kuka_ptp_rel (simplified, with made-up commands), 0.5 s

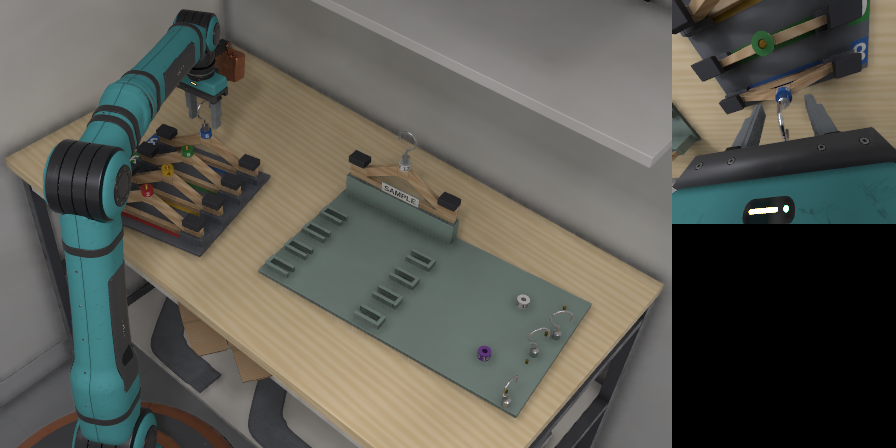R joints -16 6 94 0 80 22, 693 182 146, 0 0 -100, 11 99 0, 56. Camera -612 -798 1376, 65 32 -69, 46 -89 3

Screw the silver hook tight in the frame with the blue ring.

PTP_REL {A1 0.00, A2 -0.17, A3 0.16, A4 0.03, A5 -0.29, A6 -0.22}
GRIP(0.0)
